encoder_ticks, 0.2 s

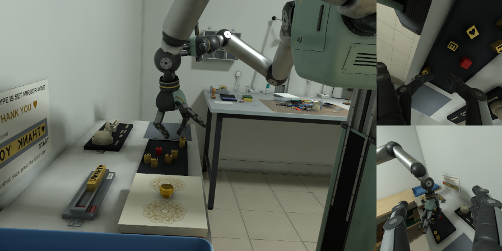R joints -15 48 39 120 -64 36 151, 454 -292 1124, 47 88 -7, 87 -47 -12, 126, tips 0 -75 145, 23 74 147, 0 74 147, -23 74 147. L joints 104 -2 -126 88 -41 21 29, 477 -97 869, -12 -21 -97, 90 39 -19, 24, tips 0 22 145, 23 -101 130, 0 -20 146, -23 -102 129. Torso joints 738. Base. Camera 474 819 1152, -5 -96 -27, -100 3 7
1875,2590,2497,3416,1323,2458,3762,126,0,-75,145,23,74,147,0,74,147,-23,74,147,3236,2025,614,3053,1584,2292,2376,24,0,22,145,23,-101,130,0,-20,146,-23,-102,129,738,0,0,2048

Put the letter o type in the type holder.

1874,2590,2496,3415,1323,2458,3760,126,0,-75,145,23,74,147,0,74,147,-23,74,147,3240,1993,591,3061,1667,2289,2224,24,0,21,145,23,-103,129,0,-19,146,-23,-102,130,739,0,0,2048
